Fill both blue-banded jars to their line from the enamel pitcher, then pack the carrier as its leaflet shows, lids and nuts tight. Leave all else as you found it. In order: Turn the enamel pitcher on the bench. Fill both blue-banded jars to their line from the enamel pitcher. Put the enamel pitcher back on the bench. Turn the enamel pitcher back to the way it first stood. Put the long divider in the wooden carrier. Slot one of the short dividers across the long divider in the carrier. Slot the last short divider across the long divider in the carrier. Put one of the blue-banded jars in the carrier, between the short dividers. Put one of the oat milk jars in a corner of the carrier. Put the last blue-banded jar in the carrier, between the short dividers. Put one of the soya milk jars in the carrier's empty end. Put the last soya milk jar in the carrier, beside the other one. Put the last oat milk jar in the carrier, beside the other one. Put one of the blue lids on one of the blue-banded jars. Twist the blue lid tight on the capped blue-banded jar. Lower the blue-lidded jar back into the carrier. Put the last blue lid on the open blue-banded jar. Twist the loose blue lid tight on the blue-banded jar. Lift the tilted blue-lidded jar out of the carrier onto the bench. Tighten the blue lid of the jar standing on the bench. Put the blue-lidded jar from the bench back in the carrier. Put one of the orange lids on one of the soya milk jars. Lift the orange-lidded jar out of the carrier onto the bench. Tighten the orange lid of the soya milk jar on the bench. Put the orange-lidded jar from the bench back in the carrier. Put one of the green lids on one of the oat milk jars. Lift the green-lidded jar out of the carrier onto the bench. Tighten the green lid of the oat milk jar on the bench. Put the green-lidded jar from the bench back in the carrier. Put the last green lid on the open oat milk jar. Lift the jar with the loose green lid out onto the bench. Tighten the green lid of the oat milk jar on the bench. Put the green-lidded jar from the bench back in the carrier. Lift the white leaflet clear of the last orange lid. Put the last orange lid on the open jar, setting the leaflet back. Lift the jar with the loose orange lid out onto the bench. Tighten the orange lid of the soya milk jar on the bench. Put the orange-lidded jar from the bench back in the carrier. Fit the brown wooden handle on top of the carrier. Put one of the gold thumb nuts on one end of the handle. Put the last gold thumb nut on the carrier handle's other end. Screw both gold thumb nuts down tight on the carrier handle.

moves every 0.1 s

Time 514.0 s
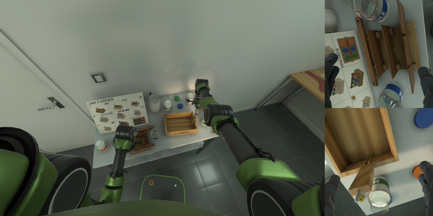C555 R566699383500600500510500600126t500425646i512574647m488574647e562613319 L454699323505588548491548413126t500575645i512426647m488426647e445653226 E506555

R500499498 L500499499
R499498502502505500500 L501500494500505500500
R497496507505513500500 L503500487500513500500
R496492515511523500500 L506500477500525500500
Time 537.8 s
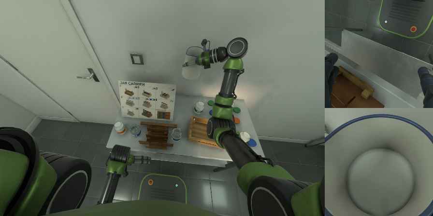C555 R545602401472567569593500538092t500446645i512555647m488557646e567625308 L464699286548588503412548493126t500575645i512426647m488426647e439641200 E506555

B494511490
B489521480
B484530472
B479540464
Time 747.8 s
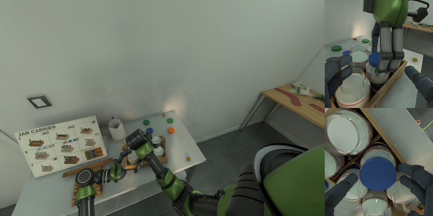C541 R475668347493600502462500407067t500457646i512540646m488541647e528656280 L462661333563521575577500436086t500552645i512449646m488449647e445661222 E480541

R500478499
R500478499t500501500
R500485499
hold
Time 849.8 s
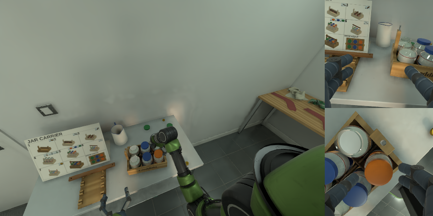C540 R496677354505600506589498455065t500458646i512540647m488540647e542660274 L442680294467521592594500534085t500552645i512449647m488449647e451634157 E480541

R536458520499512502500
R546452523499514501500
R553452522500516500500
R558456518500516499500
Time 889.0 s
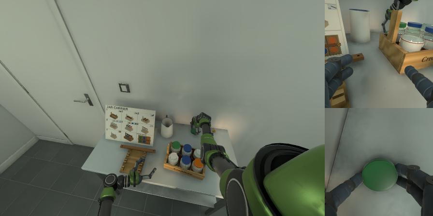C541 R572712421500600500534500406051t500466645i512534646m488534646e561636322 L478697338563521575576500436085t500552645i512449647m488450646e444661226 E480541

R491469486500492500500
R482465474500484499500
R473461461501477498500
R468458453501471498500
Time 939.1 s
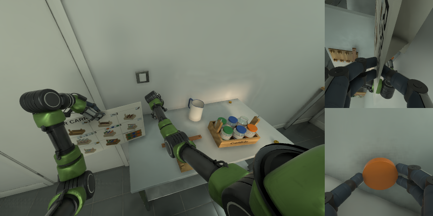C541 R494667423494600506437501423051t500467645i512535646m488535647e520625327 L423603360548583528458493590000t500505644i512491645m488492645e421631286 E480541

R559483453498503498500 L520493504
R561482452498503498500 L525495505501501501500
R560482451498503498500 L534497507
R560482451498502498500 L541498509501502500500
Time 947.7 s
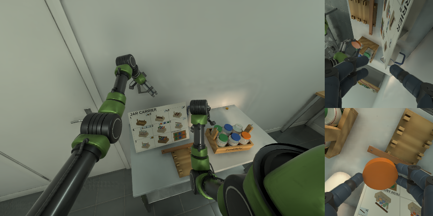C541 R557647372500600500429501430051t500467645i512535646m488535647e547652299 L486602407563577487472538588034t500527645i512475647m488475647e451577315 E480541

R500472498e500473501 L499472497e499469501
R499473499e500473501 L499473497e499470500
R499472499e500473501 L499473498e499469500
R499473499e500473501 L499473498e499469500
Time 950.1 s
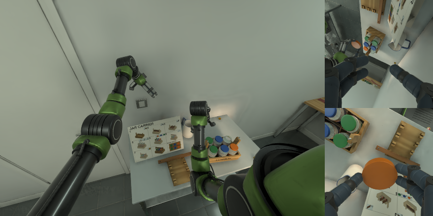C541 R558648372501600500429501430051t500466646i512534646m488534646e548653297 L486604407563577487472538588034t500527645i512475647m488475647e452578315 E480541

B494460496
B494455496
B493450495
B493446494
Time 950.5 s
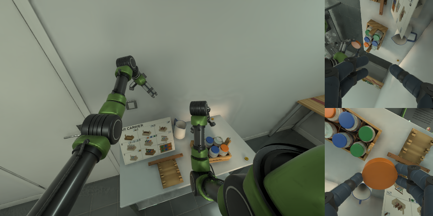C541 R558648372500600500429501430051t500466646i512534646m488534646e548653297 L486604407563577487472538588034t500527645i512475647m488475647e451578315 E480541

B492443494
B492440494
B491437494
B491434493
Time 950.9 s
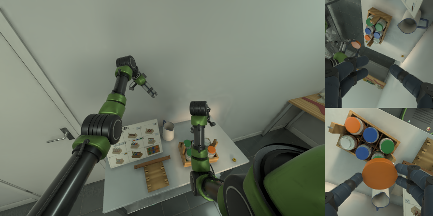C541 R558649372500600500429501430051t500466646i512534646m488534646e547653297 L486604407563577487472538588034t500527645i512475647m488475647e451578315 E480541

B491433493
B491433493
R500499499 B490433493
B490433493
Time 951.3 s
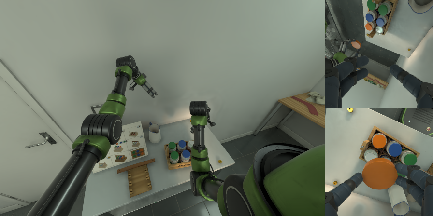C541 R557649372500600500429500430051t500466646i512534646m488534646e547653297 L486604407563577487472538588034t500527645i512475647m488475647e450578315 E480541

B491435494
B492437494
B492440494
B492443494
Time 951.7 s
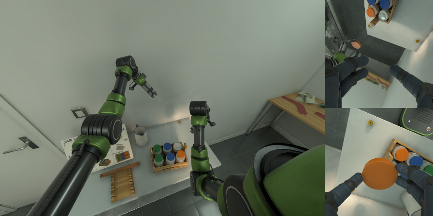C541 R557649372500600500429500430051t500466646i512534646m488534646e547653297 L485604407563577487472538588034t500527645i512475647m488475647e450578315 E480541

B492446494
B493450495
B494455495
B495461496
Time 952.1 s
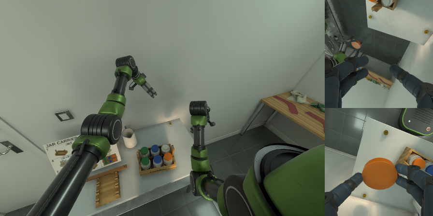C541 R557649372500600500429500430051t500466646i512534646m488534646e546653297 L485604407562577487472538588034t500527645i512475647m488475647e449578315 E480541

B495466496
B496472497
B497478498
B498484499
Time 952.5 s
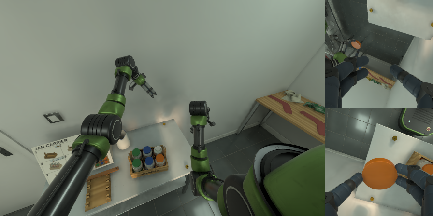C541 R557649372500600500429500430051t500466646i512534646m488534646e546653297 L485604407562577487472538588034t500527645i512475647m488475647e449578315 E480541

B499491499
hold
hold
hold
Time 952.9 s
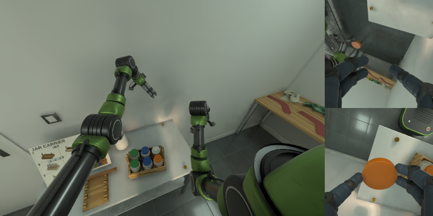C541 R557649372500600500429500430051t500466646i512534646m488534646e546653297 L485604407563577487472538588034t500527645i512475647m488475647e450578315 E480541

hold
hold
hold
hold
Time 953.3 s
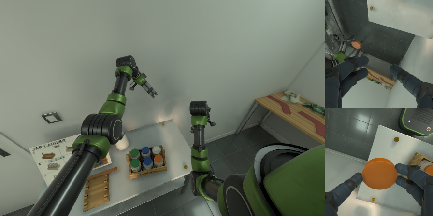C541 R558649372500600500429500430051t500466646i512534646m488534646e547653297 L486604407563577487472538588034t500527645i512475647m488475647e451578315 E480541

hold
hold
L498499497
E503513
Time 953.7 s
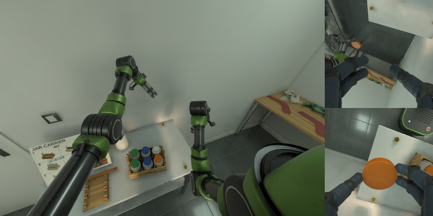C541 R557649372500600500429500430051t500466646i512534646m488534646e547653297 L486604407563577487472538588034t500527645i512475647m488475647e451578315 E480541

E508536
E513558
E514563
E510546
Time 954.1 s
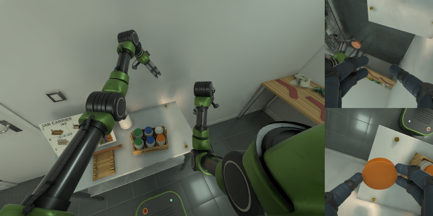C551 R563645372500600500426500433051t500466646i512534646m488534646e550650298 L493600410562577485475538589034t500527645i512475647m488475647e454575319 E482551

hold
hold
hold
hold
hold
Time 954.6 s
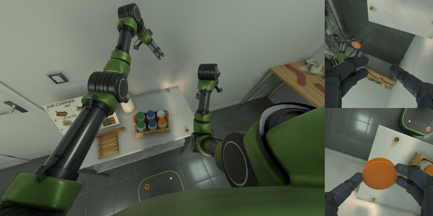C556 R566644372500600500425500434051t500466646i512534646m488534646e551648298 L496599411562577484477538590034t500527645i512475647m488475647e456573322 E483556

hold
R489505501500496500500 L493507496496495495500t500504500i500496500m500495500
R477511503500491501500 L486516494491489490500t500512500i500487500m500487500
R459520507500484501500 L475531492484481484500t500520500i500480500m500479500
R446526509500479502500 L467540489479476479500t500521500i500478500m500478500
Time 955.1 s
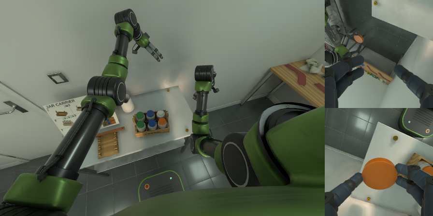C556 R559647374500600500431500428051t500466646i512534646m488534646e549649296 L493604411570570484472548583056t500537646i512464647m488464647e451580321 E483556

R437531510500476503500 L459548487475472477500t500515500
R434533509501475504500 L456553484474471477500
R432533508501476505500 L453556482472472478500
R432533507502477506500 L452560479472472478500
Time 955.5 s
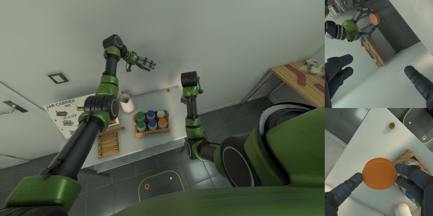C556 R538658378496600499454498411051t500466646i512534646m488534646e545651291 L480621407589544494465577553085t500552646i512450647m488449647e441599315 E483556

R432532506502478507500 L450561476472473479500
R433533505503479508500 L450563473472474481500
R434535502503480507500 L451562471473476482500
R437540499504480506500 L452562468474477483500
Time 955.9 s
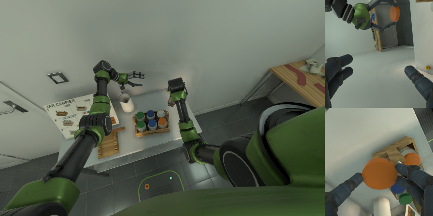C556 R515670380489599500478497402051t500466646i512534646m488534646e541651288 L463642399596523513475596514086t500552646i512449647m488449647e430616304 E483556

R447546493503480503500 L454561465474477484500
R460551488503481500500 L456560461474478485500
R476547488502486498500 L459559458474478485500
R488538491502491498500 L462558455475478485500
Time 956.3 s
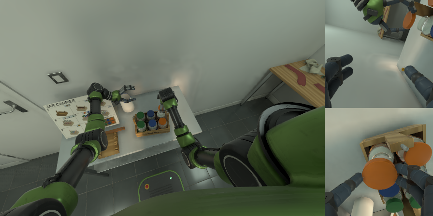C556 R500686377489599500500500400051t500466646i512534646m488534646e541653283 L447663388593512534495598479086t500552646i512449647m488449647e424630290 E483556

R496522495 L465557451474478484500
R500511497 L467557448474478483500
L471555444473477481500
L475552440473477479500
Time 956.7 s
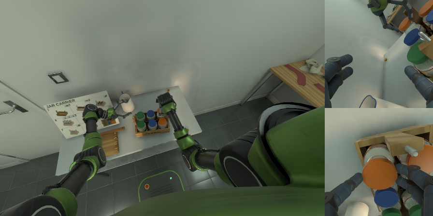C556 R498692376489599500504501400051t500466646i512534646m488534646e541653281 L435682371583508555523585452086t500552646i512449647m488449647e422642274 E483556

L480548436472476478500
L483545434472476476500
L487540433472477475500
L490535434472477473500
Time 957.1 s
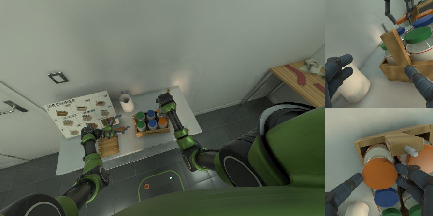C556 R498692377489599500504501400051t500466646i512534646m488534646e541653282 L428699350567509574559555440086t500552646i512449647m488449647e427651254 E483556

Rt500512497i500493499 L493529435472478473500
L494524438473479473500
L496518448477482477500
L497513461482487482500
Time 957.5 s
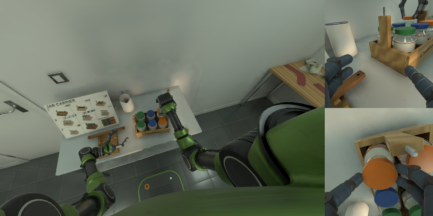C556 R498692377489599500504501400051t500466645i512535646m488534646e541653282 L425708329550517585584513448086t500552646i512449647m488449647e437655238 E483556

L499507477489492489500
hold
hold
hold
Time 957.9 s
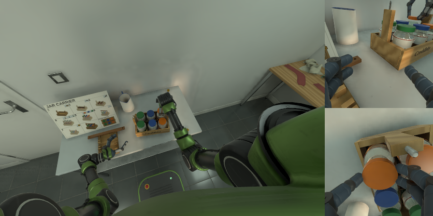C556 R498692377489599500504501400051t500466645i512535646m488534646e541653282 L424710324546521587588500453086t500552646i512449647m488449647e440656234 E483556

L501500499
hold
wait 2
R501499500 L502500500
hold
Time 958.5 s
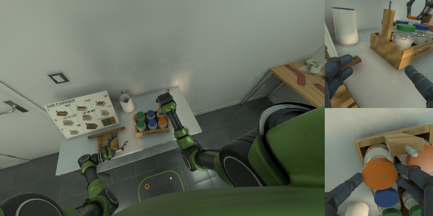C556 R498692377489599500504501400051t500466645i512535646m488534646e541653282 L424710324546521587588500453086t500552646i512449647m488449647e440656234 E483556

hold
hold
R501504499499500501500
R501508499
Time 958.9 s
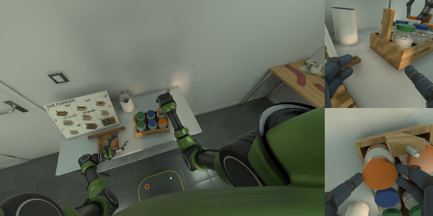C556 R498693377489599500504500400051t500466645i512535646m488534646e541653282 L425710324546521587588500453086t500552646i512449647m488449647e440656234 E483556

R501510499
R501509499
R501508499
R501508499
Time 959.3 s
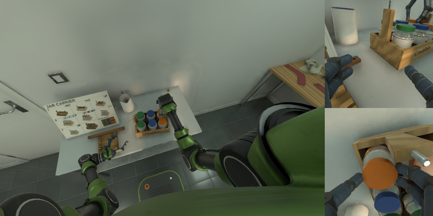C556 R498696377489599499504500400051t500466645i512535646m488534646e541653282 L425710324546521587588500453086t500552646i512449647m488449647e440656234 E483556

R501506499
hold
hold
Rt500515497i500490499m500487498 L500499499
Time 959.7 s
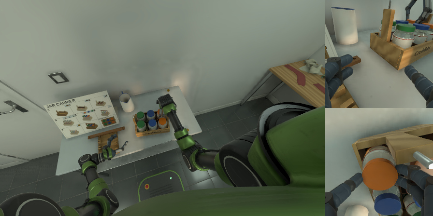C556 R498697377488599500504500400051t500466645i512534646m488534646e541653282 L425710324546520587588500453086t500552646i512449647m488449647e440656234 E483556

R501501499500502500500t500526492i500481496m500478495 L499499499
R501501498500509500500t500535487i500474493m500471492
R501501498500518500500i500474493
R501501498500529500500t500534487i500473493m500470491
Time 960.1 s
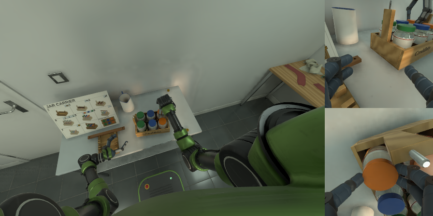C556 R499697377488599501491500400049t500468645i512533646m488534646e541653282 L424710324546521587588500453086t500552646i512449647m488449647e439656234 E483556

R501501498500538500500
R501501498500544500500
R500500498500545499500
R500500498500540499500
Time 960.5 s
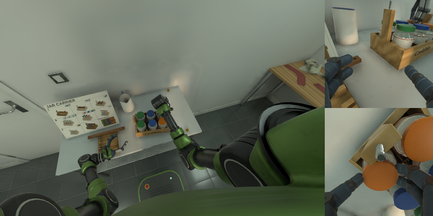C556 R499698377490599506445500417049t500468644i512533646m488534646e538652284 L424710324546521587588500453086t500552646i512449647m488449647e440656234 E483556

R500498499500531499500
R501488499500519500500
R501474499
R501458500
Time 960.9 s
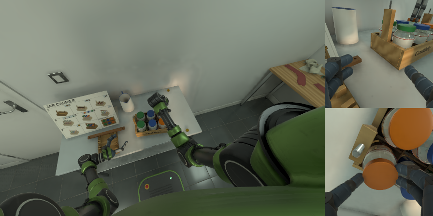C556 R499693376492599508428500431049t500468644i512534646m488534646e536651286 L424710323546521586588500453086t500552646i512449647m488449647e440656234 E483556

R501449499
R501443499
R500442499
R498443498499499499500
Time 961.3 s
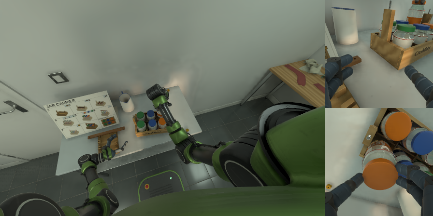C556 R499675377492599509428500431049t500468644i512534646m488534646e533650290 L424710324546521587588500453086t500552646i512449647m488449647e440656234 E483556

R494447496498496499500
R480457488495487498500
R465468480492478498500
R453480471491472498500
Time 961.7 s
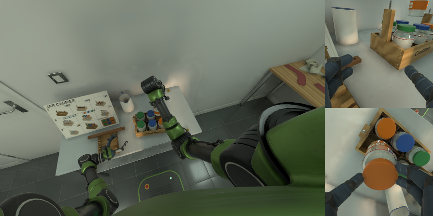C556 R491661372493600501440497420049t500468644i512533646m488534646e528647294 L424710323546521587588500453086t500552646i512449647m488449647e440656234 E483556

R449485468492471499500
R449489464494472500500
R451490462496473502500
R453492459497474503500
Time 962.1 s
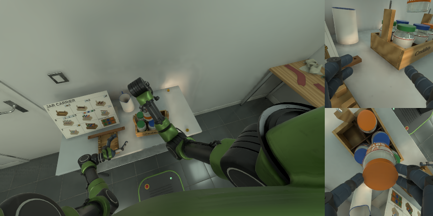C556 R474658360495600493470491405049t500468644i512533646m488534646e522645293 L424710323546521587588500453086t500552646i512449647m488449647e440656234 E483556

R454493458497475504500
R454495459496474506500
R453500461496473507500
R454511467498472508500
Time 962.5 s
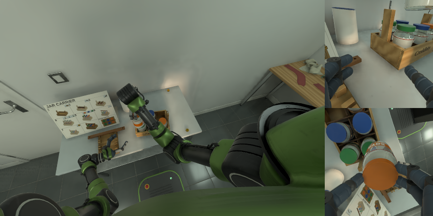C556 R457657347492599487501487401049t500468644i512533646m488534646e518646289 L424710324546520587588500453086t500552646i512449647m488449647e440656234 E483556

R454523474500473508500
R459535483502476508500
R463543491504478508500
R469550496506479506500
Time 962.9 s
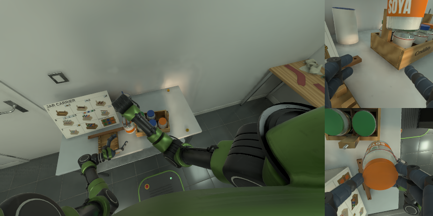C556 R442670341488598486531490405049t500468644i512533646m488534646e519647285 L424710324546521587588500453086t500552646i512449647m488449647e440656234 E483556

R473554499507480504500
R478555499508480501500
R483554500508482500500
R490547500506487500500
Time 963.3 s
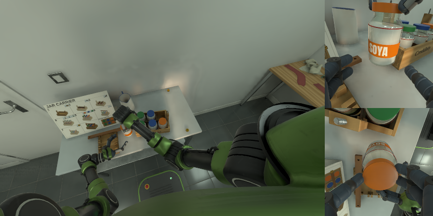C556 R434689341490599492552498415049t500468644i512533646m488534646e520648282 L424710324546521587588500453086t500552646i512449647m488449647e440656234 E483556

R496538500503493500500
R500527500
R501518500
R502509500
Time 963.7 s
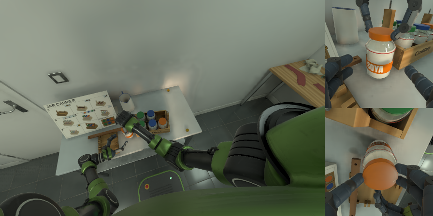C556 R433699341491599493556499417049t500468644i512533646m488534646e520648282 L424710324546521587588500453086t500552646i512449647m488449647e440656234 E483556

hold
hold
hold
R501499499
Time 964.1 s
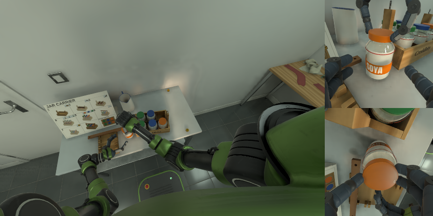C556 R434699341490599493555500417049t500468644i512533646m488534646e520649282 L424710324546520587588500453086t500552646i512449647m488449647e440656234 E483556

hold
hold
hold
hold
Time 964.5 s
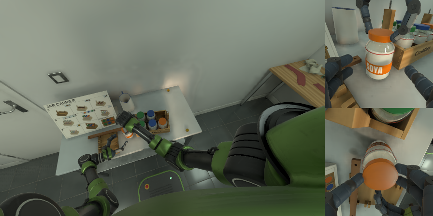C556 R433699341490599493555500417049t500468644i512533646m488534646e520648282 L424710324546520587588500453086t500552646i512449647m488449647e440656234 E483556

L505500507
L509502515
L513504522
L515505525
